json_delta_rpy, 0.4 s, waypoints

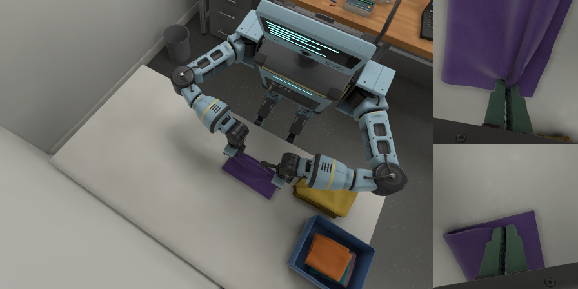R 440 -89 836, 0 0 -100, -100 3 0, 4. L 448 140 836, 0 0 -100, -100 1 0, 5. Base. Camera 854 73 1898, -35 -22 -91, -54 84 1

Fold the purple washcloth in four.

{"right": {"position": {"x": -9.4, "y": 0.5, "z": 1.2}, "rotation": {"roll": 0.0, "pitch": 0.0, "yaw": -0.5}, "grip": 0.27}, "left": {"position": {"x": -9.1, "y": 0.0, "z": 0.3}, "rotation": {"roll": 0.1, "pitch": 0.5, "yaw": -0.5}, "grip": 0.27}, "base": {"forward": 0.1, "left": -0.1, "turn_left": 0.0}}
